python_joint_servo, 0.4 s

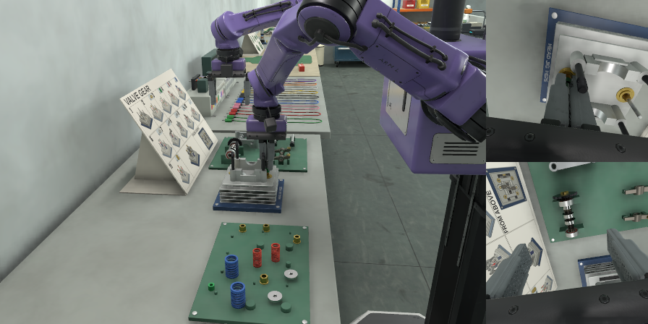R joints 130 40 48 87 -31 -95 -26, 554 -255 189, 0 0 -100, -100 3 0, 94. L joints 127 8 52 103 -36 -67 -3, 430 0 89, 0 0 -100, 100 -4 -1, 6. Torso joints 700. Base. Camera 379 941 496, 11 -91 -39, -99 -11 -3
right.servo_j([2.266, 0.701, 0.842, 1.526, -0.537, -1.662, -0.453])
right.gripper.move(0.094)
left.servo_j([2.215, 0.144, 0.903, 1.794, -0.628, -1.167, -0.057])
left.gripper.move(0.006)
torso.move(0.700)
base.move(0.000, 0.000, 0.000)

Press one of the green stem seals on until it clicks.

right.servo_j([2.259, 0.696, 0.843, 1.515, -0.536, -1.662, -0.458])
left.servo_j([2.183, 0.136, 0.897, 1.783, -0.657, -1.152, -0.054])
left.gripper.move(0.008)
